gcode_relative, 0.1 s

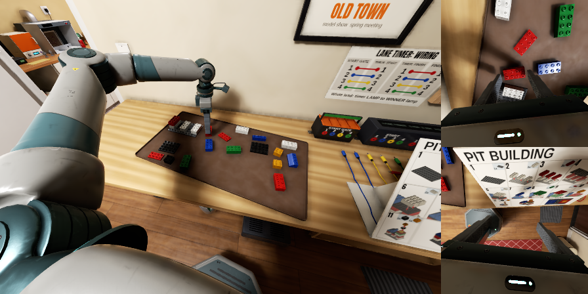R 415 -437 253, 0 0 -100, 0 -100 0, 128. L 646 319 46, 0 0 -100, -90 -44 0, 72. Base. Head 23 46. Camera 129 31 499, 64 27 -72, 39 -92 0

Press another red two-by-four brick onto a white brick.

T2 G91 G1 X0.4 Y-1.0 Z-2.0 A0.0 B0.0 C0.0 S75.4
